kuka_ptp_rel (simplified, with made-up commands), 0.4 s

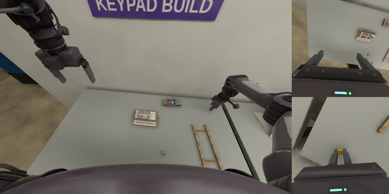R joints 76 49 -103 41 -67 11 51, 535 -517 42, 0 0 -100, -56 83 0, 17. L joints -17 141 35 109 -78 48 137, 432 273 432, 0 0 -100, 0 -100 0, 110. Torso joints 849. Base. Head 0 51. Camera 132 -2 694, 62 0 -78, 0 -100 0

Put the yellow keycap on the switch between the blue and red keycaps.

R: PTP_REL {A1 3.61, A2 -2.22, A3 1.05, A4 9.89, A5 -2.93, A6 -4.63, A7 -3.02}
R: GRIP(0.1)
L: PTP_REL {A1 -0.16, A2 0.14, A3 0.03, A4 -0.16, A5 0.06, A6 0.03, A7 0.01}
